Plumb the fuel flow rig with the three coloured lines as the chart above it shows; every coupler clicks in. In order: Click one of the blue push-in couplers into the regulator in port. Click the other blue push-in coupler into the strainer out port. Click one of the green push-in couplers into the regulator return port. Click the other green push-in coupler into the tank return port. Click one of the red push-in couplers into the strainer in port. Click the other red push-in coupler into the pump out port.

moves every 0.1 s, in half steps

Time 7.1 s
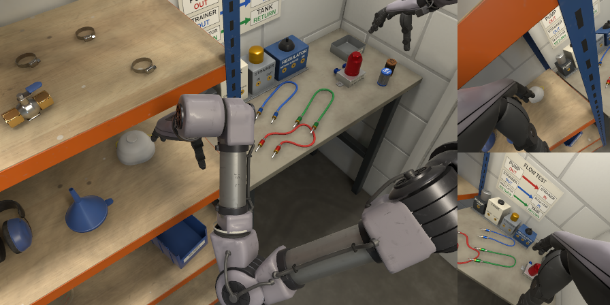C551 R612662484500600500443500582096t515488623i526605624m505606625r484606622l460602603e683668449 L471662386500600500557500418096t515512623i526395624m505394625r484394622l460398603e502672312

hold
B502501504
B507505516
B514510531
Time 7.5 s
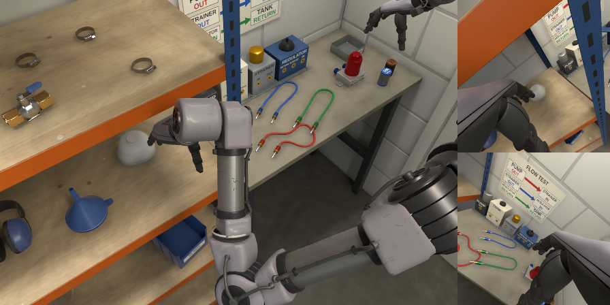C551 R606662485500600500440500580096t515488623i526605624m505606625r484606622l460602603e680668451 L468662382500600500560500420096t515512623i526395624m505394625r484394622l460398603e501672310

B521515545
B526518556
B529521564
B531523570
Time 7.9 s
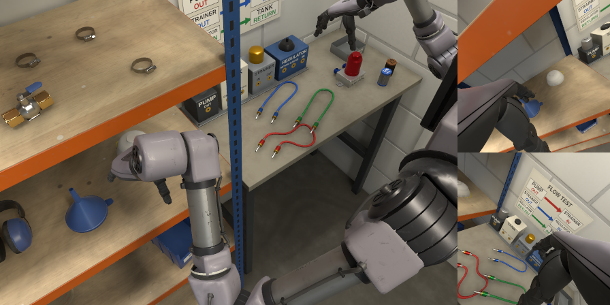C551 R573662485500600500429500570096t515488623i526605624m505606625r484606622l460602603e649668463 L452662363500600500571500430096t515512623i526395624m505394625r484394622l460398603e495672295

B531523571
B530522568
B527521562
B523517552
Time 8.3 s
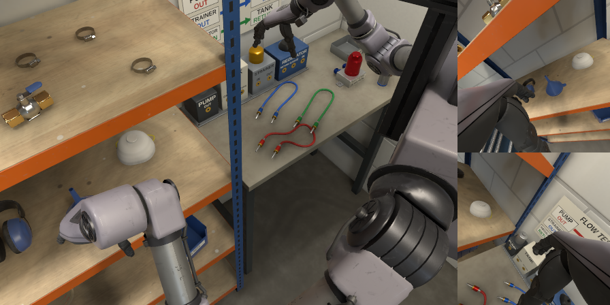C551 R524661475500600500415500552096t515488623i526605624m505606625r484606622l460602603e608668471 L434661329500600500585500448096t515512623i526395624m505394625r484394622l460398603e492672275

B517513539
B511508525
B504503510
hold
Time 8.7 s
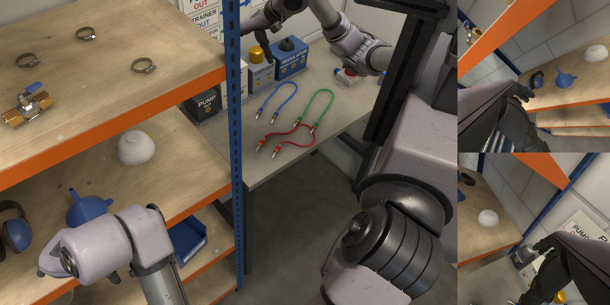C551 R511662470500600500412500547096t515488623i526605624m505606625r484606622l460602603e591668471 L431661319500600500588500453096t515512623i526395624m505394625r484394622l460398603e492672266

hold
Rm500499500 B501500501
Rm500485500r501492501l500499501
Rm500453485r503462496l504480506
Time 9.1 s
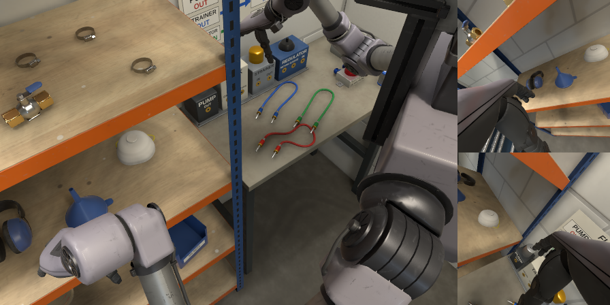C551 R511661470500600500412500547096t515488623i526605624m505596625r484601622l461601604e591668471 L431661319500600500588500453096t515512623i526395624m505394625r484394622l460398603e492672267

Rm500445465r505438470l511449497
Ri500499500m500459453r504447450l512439470
Rm500483465r501473454l507460452
Rm500495483r500495474l502486464
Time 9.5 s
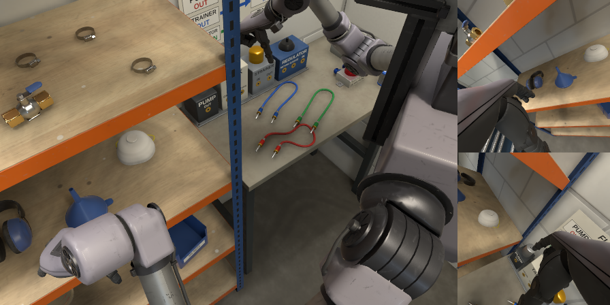C551 R511662470500600500412500547072t515488623i526604625m505545580r489540577l473537578e591668471 L431662319500600500588500453096t515512623i526395624m505394625r484394622l460398603e492672267

Rr500500491l500499485
Rr500501496l500500495
R500502500497502500500t500503501i499493501m500500499l500501496
R500506503489506501500t500507501i499489501
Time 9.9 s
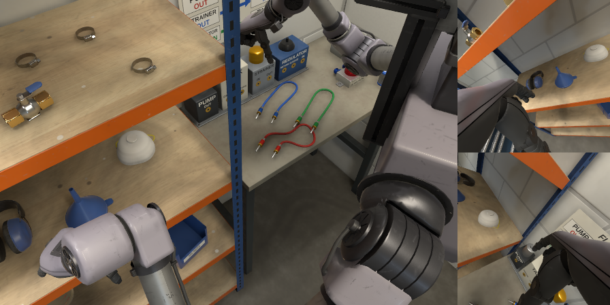C551 R511662470500600498412501548068t515489623i525600625m505544574r489540567l473537560e591668471 L431662319500600500588500453096t515512623i526395624m505394625r484394622l460398603e492672267

R502514507476514503500t500510501i499487501
R502524510461522505500t500510500i499489496
R502534513448528507500t500510498i499490491
R502540515437536508500t500510493i499490487
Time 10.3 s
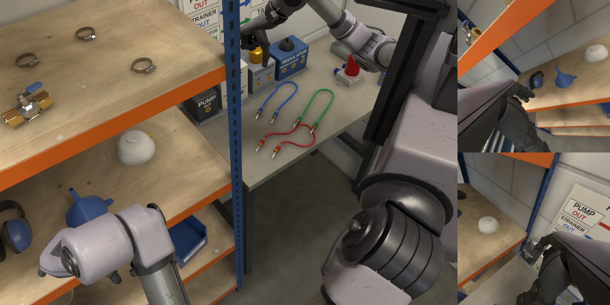C551 R511668471493594466422515560046t515503623i524583619m505544574r489540567l473537559e598666473 L431662319500600500588500453096t515512623i526395624m505394625r484394622l460398603e492672266

R505542515431542508500t500511489i499491488
R506540514432542506500t500510486i499491493
R506540514431542505500t500510490i500496497
R506540511431542505500t500504495i500497499
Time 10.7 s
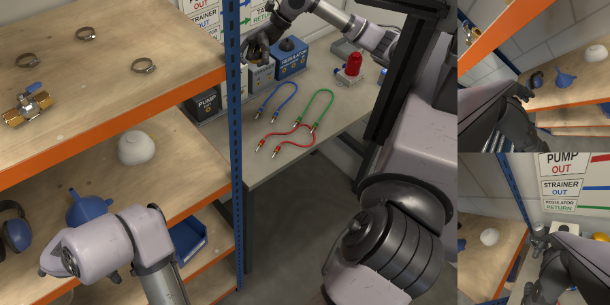C551 R512675473472565429441547566028t515516609i523574610m505544574r489540567l473537559e611665473 L431662319500600500588500453096t515512623i526395624m505394625r484394622l460398603e492672266

R508540510432544504500t500504499i500498500
R509540508434544502500i500499500
R507540507434542502500t500507499i499495499m500500499r500500498l500500499
R509540505434542502500t500502500i500499500m500500501r500500499l500501500
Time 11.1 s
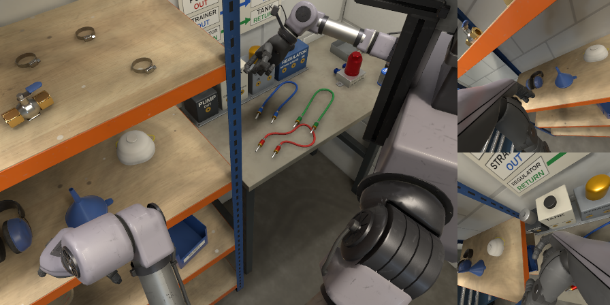C551 R512682474445524420460577550021t515521608i523571609m505544574r489540566l473537559e621667470 L431662319500600500588500453096t515512623i526395624m505394625r484394622l460398603e492672266

R510538504434542502500t500503499i500497499m500500499
R510538504432544501500t500499500i500502500m500500501r500500501l500500501
R510538504432544501500
R511536502432544501500i500502501
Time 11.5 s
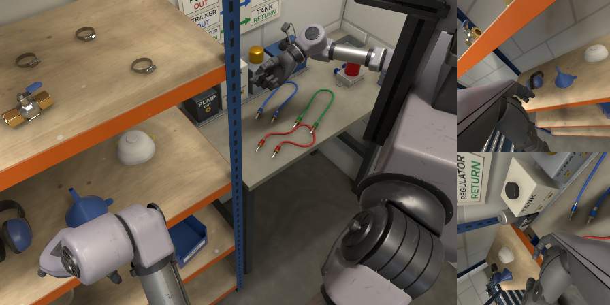C551 R513688476424490436470593521021t515521608i523571609m505544575r489540566l473538560e630672463 L431662319500600500588500453096t515512623i526395624m505394625r484394622l460398603e492672266

R513536501432542501500
R513534501434540502500
R513532501434540502500
R513530501432542501500
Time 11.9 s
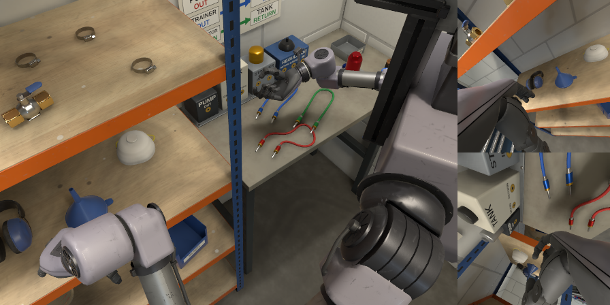C551 R516696478409464482468592476022t515521608i523572610m505544575r489540566l473538560e636678453 L431662319500600500588500453096t515512623i526395624m505394625r484394622l460398603e492672267

R513530501431542502500
R514528502434538505500
R514528502430538507500
R516526503431538505500
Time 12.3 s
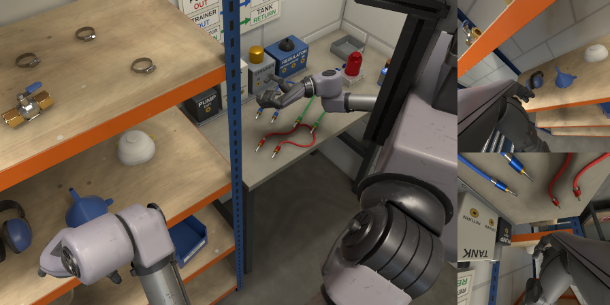C551 R519702480412464530453568444022t515521608i523572610m505544575r489540566l473538560e640685440 L431662319500600500588500453096t515512623i526395624m505394625r484394622l460398603e492672267

R514526505432538506500
R513526506430538509500
R513526506430536509500
R515526508430534509500
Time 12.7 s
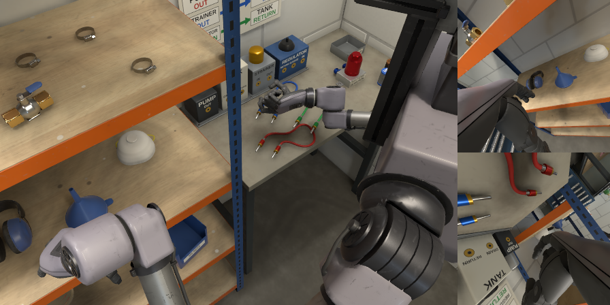C551 R523709483427486567432530433022t515521608i523572610m505544575r489540566l473538560e641690428 L431662319500600500588500453096t515512623i526395624m505394625r484394622l460398603e492672267

R513524509430534509500
R512524508428534508500
R512524508430534507500
R513526509430534507500
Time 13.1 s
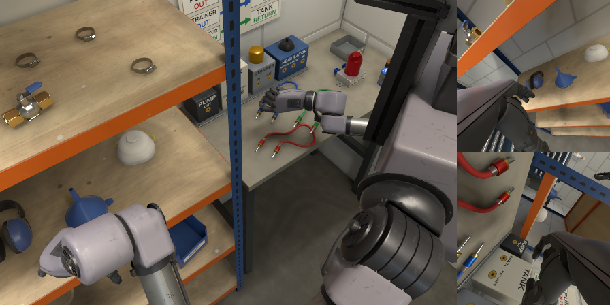C551 R527716486447523581416491447022t515521608i523572610m505544575r489540566l473538560e641693420 L431662319500600500588500453096t515512623i526395624m505394625r484394622l460398603e492672267

R512528508430532507500
R509530508427532504500
R505532510426532501500
R500534508426532501500
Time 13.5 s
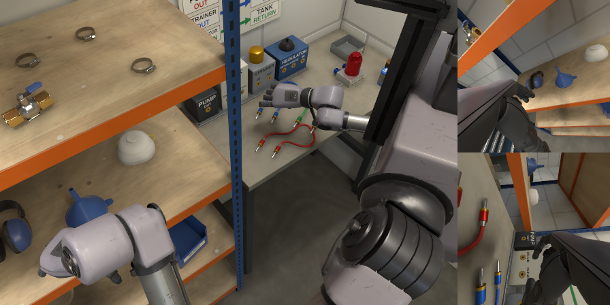C551 R529724487464565567407468481022t515521608i523572610m505544575r489540566l473538560e639694420 L431662319500600500588500453096t515512623i526395624m505394625r484394622l460398603e492672267

R498534511428532500500
R494536519429534498500m500500499
R490538526429536498500
R486540530428538497500
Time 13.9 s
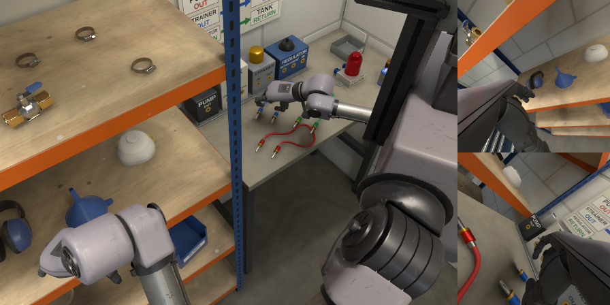C551 R528734490477593530408470524022t515521608i523572610m505544574r489540566l473538560e632694428 L431662319500600500588500453096t515512623i526395624m505394625r484394622l460398603e492672267

R487538539430540497500
R485536546432542495500
R487530545439540493500
R489524542444536493500
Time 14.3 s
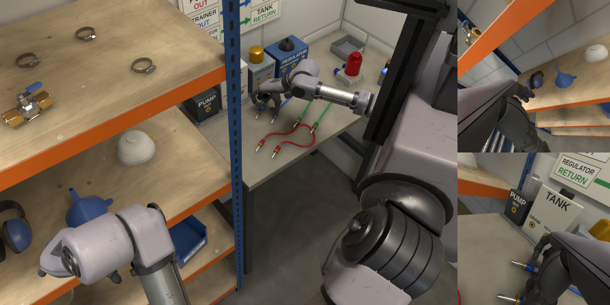C551 R525742498483598487421495561022t515521608i523572610m505544574r489540566l473538560e620693440 L431662319500600500588500453096t515512623i526395624m505394625r484394622l460398603e492672267

R493518534456528495500
R496510523473518497500
R498506511486510498500
hold
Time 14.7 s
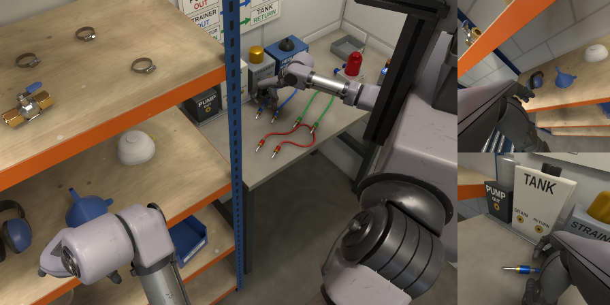C551 R524744502483594470429509570022t515521608i523572610m505544574r489540566l473538560e613691447 L431662319500600500588500453096t515512623i526395624m505394625r484394622l460398603e492672267

hold
hold
hold
R496508504501496501500t500502500i500498500
R493516507501494501500t500505500i499495500
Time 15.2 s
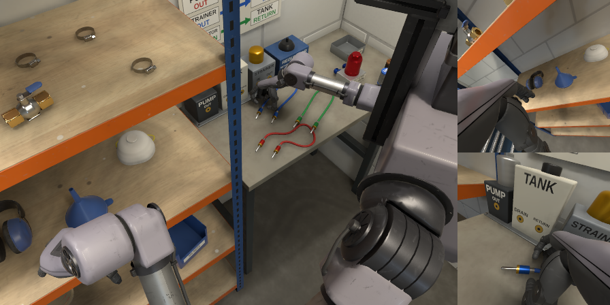C551 R524744502483594470428509569022t515521608i523572610m505544574r489540566l473538560e612691447 L431662319500600500588500453096t515512623i526395624m505394625r484394622l460398603e492672267

R493518507500494500500
R496518504i500495500
R497514503500498500500i500495500
R499510501t500501500i500495500
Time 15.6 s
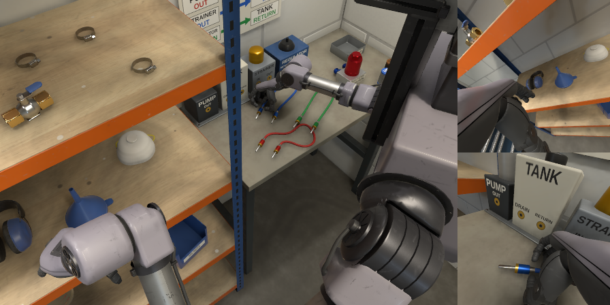C551 R523748503484594470426509567014t516526608i523565610m505544574r489540566l473538560e609691447 L431662319500600500588500453096t515512623i526395624m505394625r484394622l460398603e492672267

R499506501t500502500i500495500
R500504500t500503500i500495500
Rt500504500i500495500
Rt500504500i500495500
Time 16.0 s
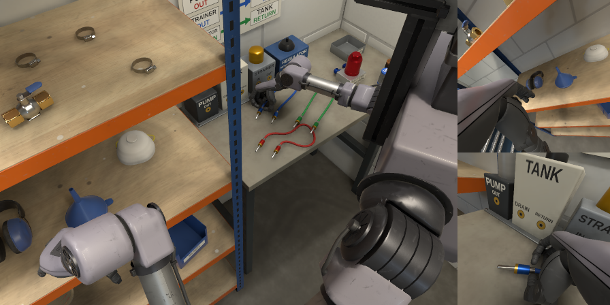C551 R523749503483594470426508566009t516528608i522560610m505544574r489540566l473538560e608691447 L431662319500600500588500453096t515512623i526395624m505394625r484394622l460398603e492672267

Rt500504500i500495500
Rt500504500i500495500
Rt500504500i500495500
Rt500499500i500499500
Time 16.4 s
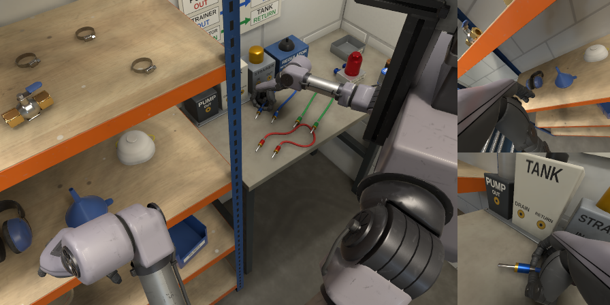C551 R523749503483594470426508567002t516532608i521554610m505544574r489540566l473538560e609691447 L431662319500600500588500453096t515512623i526395624m505394625r484394622l460398603e492672267

R501490499t500507497i499493496m500500499r500500498l500500499
R501476499500502500500t501514493i499487491m500500497r500500497l500500497
R503454503501510499500t502517492i499485490r500500497
R509436505500522497500t501512496i499490494m500500497r500500497l500500497
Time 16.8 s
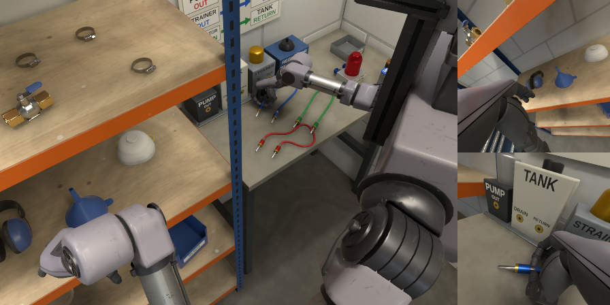C551 R523744503483594471428508569000t515534607i521552609m505544571r489540564l473538557e611691447 L431662319500600500588500453096t515512623i526395624m505394625r484394622l460398603e492672267

R520428510497538495500t501509497i499492496m500500497r500500497l500500498
R532428518495552493500t501511496i499490494m500500497r500500497l500500498
R544432526495556493500t502514494i499487492m500500497r500500497l500500498
R554440533493556493500t502516493i499486491m500500497r500501497l500500498
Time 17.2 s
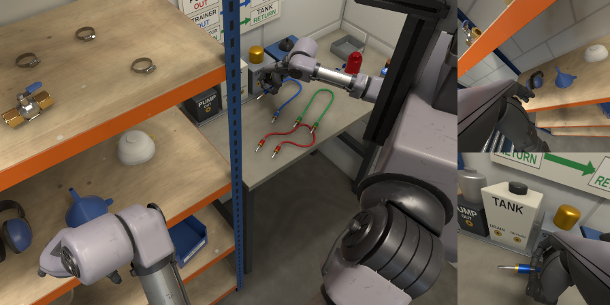C551 R530728507478594475456513589000t515534608i521553610m505544568r489540560l473538555e620687450 L431662319500600500588500453096t515512623i526395624m505394625r484394622l460398603e492672266

R567456539493558493500t503517491i499484489m500500497r500501497l500501498
R572478543493556493500t503519490i499483487m500500497l500501498
R576492544491558495500m500500497r500501498l500501498
R577496545493558496500t503517491i499484489m500501498
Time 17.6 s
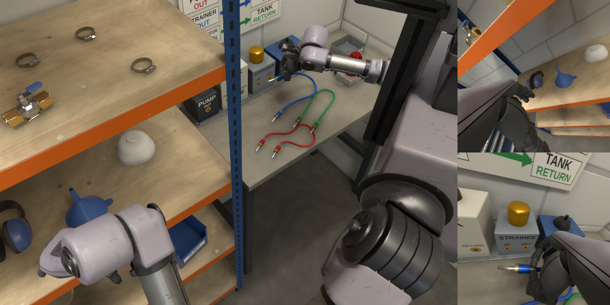C551 R545722516472594481499520598000t515534608i521552609m505544564r488541557l473539552e630676458 L431662319500600500588500453096t515512623i526395624m505394625r484394622l460398603e492672266

R575500543493556496500t502512495i499488493m500501498r500501499l500501499
R575500543491558498500t501509496i499491495m500501499r500501499l500501499
R576500544490558499500l500501499
R576500544490558499500r500501500
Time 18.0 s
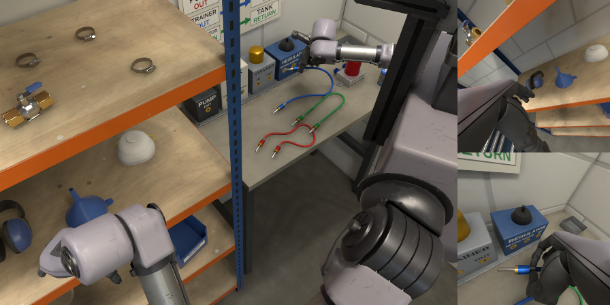C551 R562722526467594488541525588000t515534608i521553610m505545562r488543555l472540551e638664465 L431662319500600500588500453096t515512623i526395624m505394625r484394622l460398603e492672266

R572502543492558500500
R566504538492558500500
R555518531492558500500
R547534526492558503500
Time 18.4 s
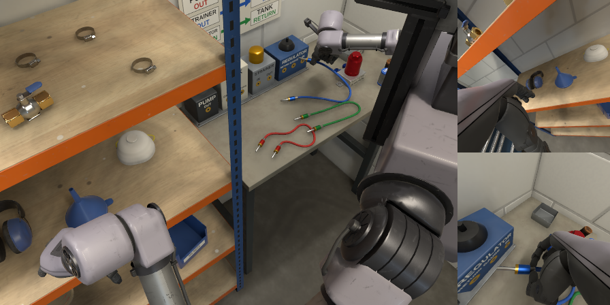C551 R576723535463593498574531560000t515534608i521553610m505545562r488543556l472540551e639658468 L431662319500600500588500453096t515512623i526395624m505394625r484394622l460398603e492672266

R531552517493554505500t502511495i499490494
R520558510495550503500t502510496i499491495
R509550502496534502500i499490494
R500532500499518501500t502512495i499488493
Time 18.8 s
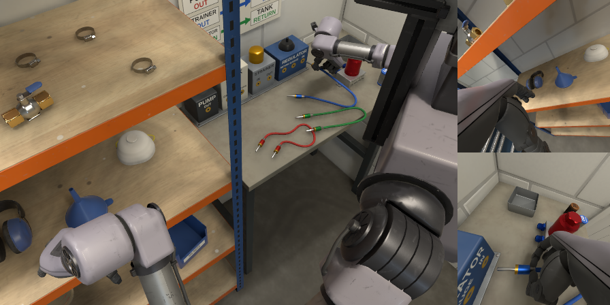C551 R581735538461592507589536530000t515534609i521553610m505545562r488543556l472540551e630670464 L431662319500600500588500453096t515512623i526395624m505394625r484394622l460398603e492672267

R500514500i499489493
Rt502510496i499491495
hold
hold
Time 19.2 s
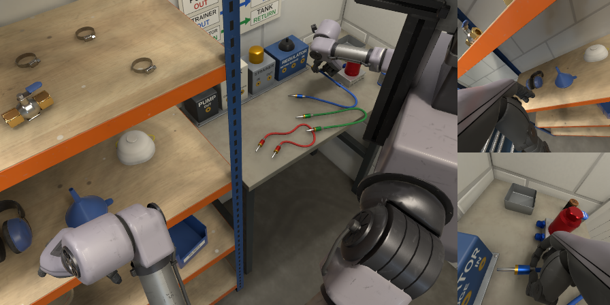C551 R581736538461592508589536527000t515534609i521552610m505545562r488543556l472540551e629672463 L431662319500600500588500453096t515512623i526395624m505394625r484394622l460398603e492672267

R495502503501504501500
R490506508504508501500
R487508515506512503500
R481510521504512504500
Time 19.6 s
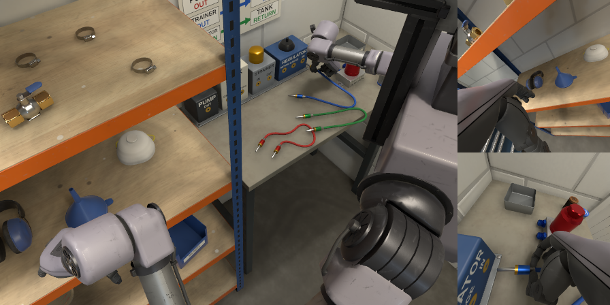C551 R579737540460591513590537523000t515534609i521552610m505545562r488543556l472540551e625675462 L431662319500600500588500453096t515512623i526395624m505394625r484394622l460398603e492672267

R481506524504510504500
R483502522
R487500518
R488500513
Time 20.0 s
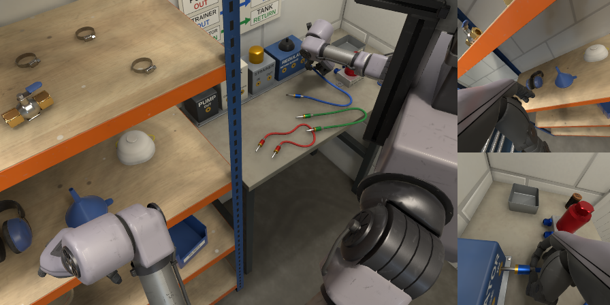C551 R575738545459590516590538520000t515534609i521552610m505545562r488543556l472540551e617677463 L431662319500600500588500453096t515512623i526395624m505394625r484394622l460398603e492672267

R491500510
R489500512t502511495i499490493
R485498519t503513494i499488492
R481498524t504514493i499486491
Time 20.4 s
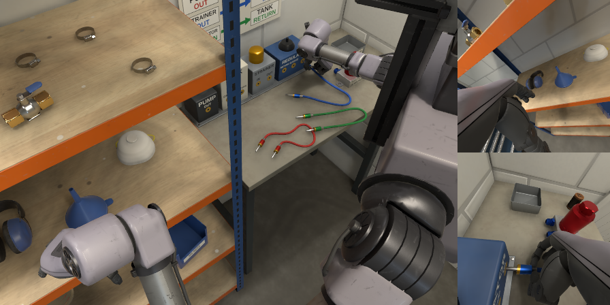C551 R574739546459590516591538519000t512535608i521552610m505545562r488543556l472540551e612678463 L431662319500600500588500453096t515512623i526395624m505394625r484394622l460398603e492672267

R477492528t505515493i499485490
R472488534t507516493i499484490
R465484542t507518493i499483489
R464484540t507517493
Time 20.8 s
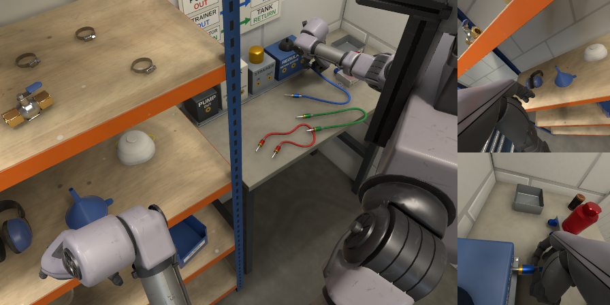C551 R573739548460590516591537518000t511536606i521552608m505545562r488543556l472540551e606677464 L431662318500600500588500453096t515512623i526395624m505394625r484394622l460398603e492672267

R464482540
R462480539
R476486524i498480486
R479482524
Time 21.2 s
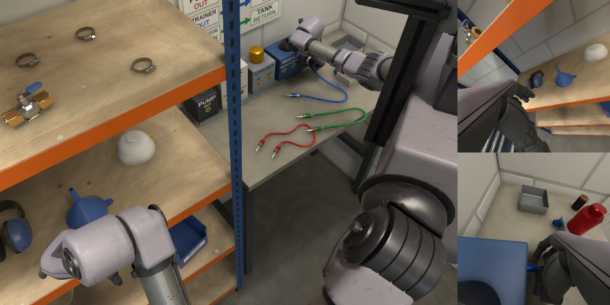C551 R570739552460590515591537518000t506539605i521555611m505545562r488543556l472540551e600676465 L431662318500600500588500453096t515512623i526395624m505394625r484394622l460398603e492672267

R476482524
hold
R484488518
R492494512
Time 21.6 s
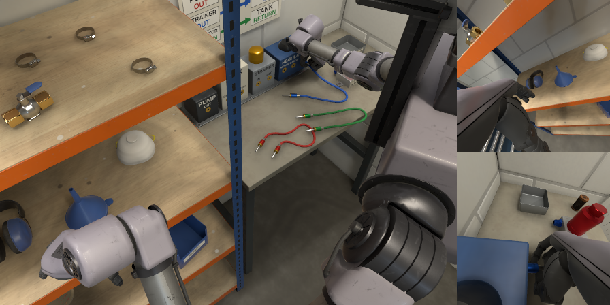C551 R570739552460590516591537518000t506540605i521555611m505545562r488543556l472540551e600676465 L431662318500600500588500453096t515512623i526395624m505394625r484394622l460398603e492672267

R496496507
R497498503
hold
R496498504
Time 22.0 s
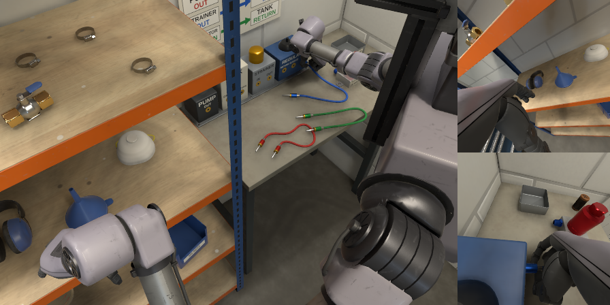C551 R570739552459590516591537519000t507539605i521554611m505545562r488543556l472540551e602677465 L431662319500600500588500453096t515512623i526395624m505394625r484394622l460398603e492672267

hold
hold
R492492509t510516493i498479484
R488488511t511517492i499478483
R485486514
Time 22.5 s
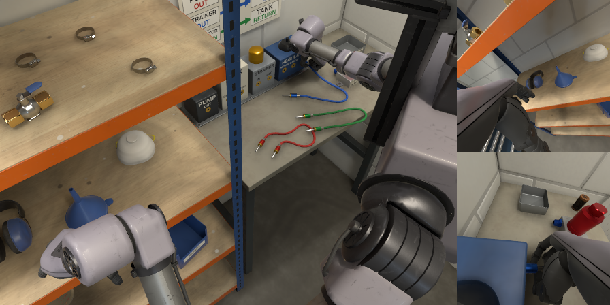C551 R570739552460590516591537519000t507539605i521554612m505545562r488543556l472540551e601677465 L431662319500600500588500453096t515512623i526395624m505394625r484394622l460398603e492672267

R484484518
R483484519
R481482521
R480482522
